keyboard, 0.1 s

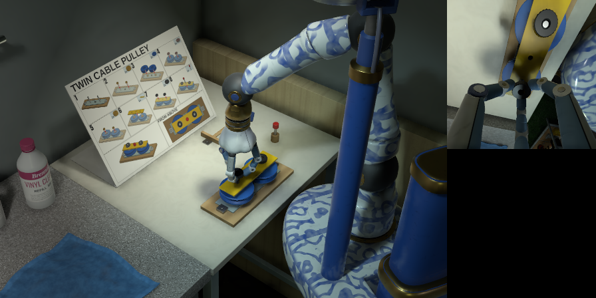R 34 1030 1183, 0 100 0, 64 0 -77, 26, tips 0 -21 145, 18 10 145, -18 10 145. Base. Camera 1130, 0 63 78, 100 0 0

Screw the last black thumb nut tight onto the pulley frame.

> f2 x15
